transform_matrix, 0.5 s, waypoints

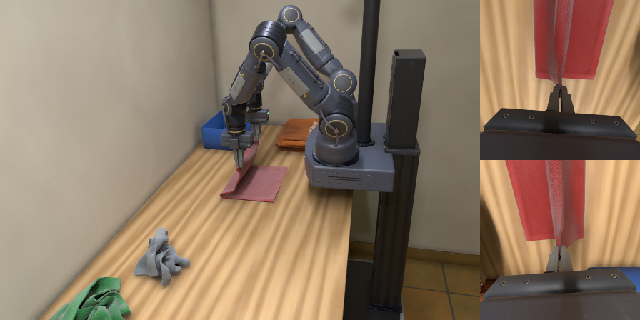R 400 -89 145, -2 0 -100, 100 -2 -2, 3. L 404 169 144, -3 0 -100, -100 2 3, 4. Base. Camera 6 1540 809, 25 -87 -41, -97 -25 -5
right matrix: 0.021 0.999 -0.024 0.400 1.000 -0.021 0.002 -0.089 0.001 -0.024 -1.000 0.145; gripper: 0.003
left matrix: -0.021 -0.999 -0.026 0.404 -1.000 0.021 0.002 0.169 -0.002 0.026 -1.000 0.144; gripper: 0.004
base: 0.000 0.000 0.000

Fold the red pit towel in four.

right matrix: 0.026 0.996 -0.083 0.337 1.000 -0.026 0.005 -0.087 0.003 -0.083 -0.997 0.088; gripper: 0.000
left matrix: -0.025 -0.997 -0.076 0.341 -1.000 0.025 0.003 0.169 -0.002 0.077 -0.997 0.087; gripper: 0.000
